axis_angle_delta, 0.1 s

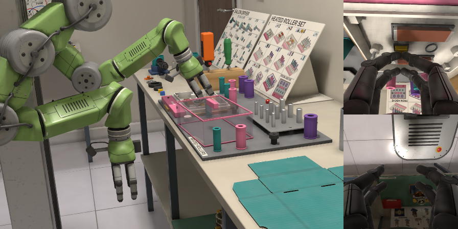R 137 -174 686, 0 0 -100, 0 100 0, 59, tips 18 -38 147, 18 37 147, -18 38 147, -18 -37 147. L 464 151 829, 44 1 -90, 0 100 0, 0, tips 18 8 145, 18 -6 144, -18 -7 145, -18 7 145. Base. Camera 51 -1343 1245, 18 94 -29, 98 -21 -6

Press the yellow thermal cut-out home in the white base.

right position: 0.1 0.0 0.0; rotation: -0.27 0.96 0.01 0.1; gripper: 6.0; thumb: 0.0 0.0 0.0; index: 0.0 0.0 0.0; middle: 0.0 0.0 0.0; ring: 0.0 0.0 0.0
left position: 0.1 0.0 -1.1; rotation: -0.30 0.95 -0.11 0.4; thumb: 0.0 -0.5 -0.2; index: 0.0 1.0 -0.4; middle: 0.0 1.0 -0.4; ring: 0.0 -0.9 -0.4
base: 0.0 0.0 0.0
